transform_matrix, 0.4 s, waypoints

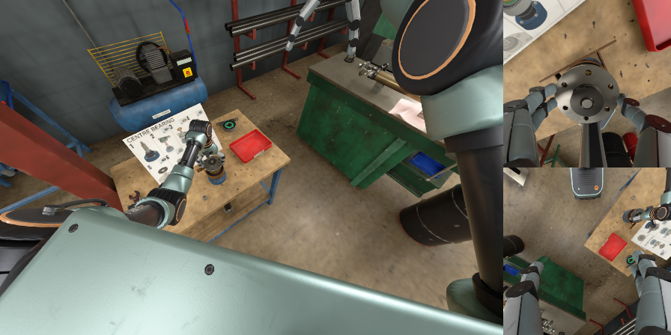R 624 -27 674, 0 0 -100, 0 100 0, 126, tips 0 -75 146, 12 74 147, -12 74 147. L 544 330 149, 0 0 -100, 35 -94 0, 86, tips 0 52 146, 12 -51 147, -12 -51 147. Base. Camera 126 20 856, 52 13 -84, 24 -97 0
right matrix: -1.000 0.000 -0.005 0.624 0.000 1.000 -0.003 -0.027 0.005 -0.003 -1.000 0.674; gripper: 0.126; thumb: 0.000 -0.075 0.146; index: 0.012 0.074 0.147; middle: -0.012 0.074 0.147
left matrix: 0.938 0.345 -0.002 0.544 0.345 -0.938 -0.001 0.330 -0.002 0.000 -1.000 0.149; gripper: 0.086; thumb: 0.000 0.052 0.146; index: 0.012 -0.051 0.147; middle: -0.012 -0.051 0.147
base: 0.000 0.000 0.000

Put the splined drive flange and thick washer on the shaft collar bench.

right matrix: -1.000 0.000 -0.003 0.623 0.000 1.000 -0.002 -0.028 0.003 -0.002 -1.000 0.675
left matrix: 0.938 0.345 0.001 0.539 0.345 -0.938 0.000 0.332 0.001 0.000 -1.000 0.202; gripper: 0.071; thumb: 0.000 0.017 0.141; index: 0.012 -0.021 0.144; middle: -0.012 -0.023 0.144
